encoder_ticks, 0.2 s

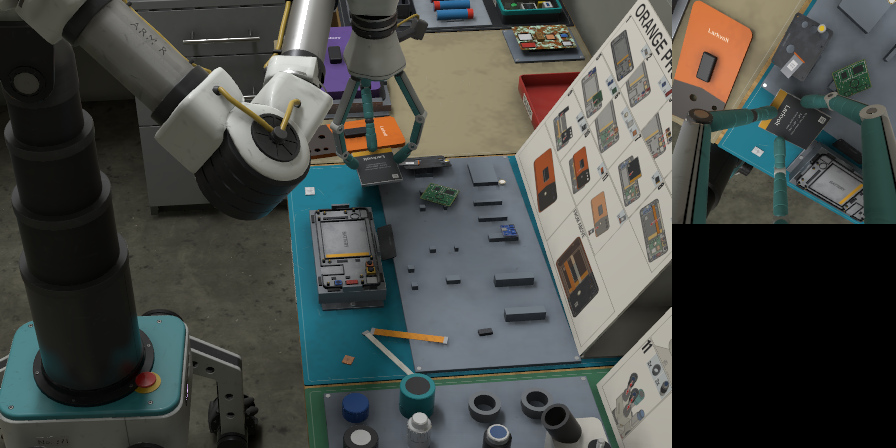R joints 49 28 -72 118 54 -100 162, 456 -21 49, 2 3 -100, 14 -99 -3, 42, tips 0 -16 197, 30 12 199, -32 12 200. Torso joints 388. Base. Camera 343 -1325 958, 3 78 -62, 100 -5 0
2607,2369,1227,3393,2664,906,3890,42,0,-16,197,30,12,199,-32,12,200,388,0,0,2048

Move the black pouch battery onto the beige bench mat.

2693,2299,1186,3290,2719,929,3609,27,0,-16,197,14,9,196,-15,8,196,389,0,0,2048
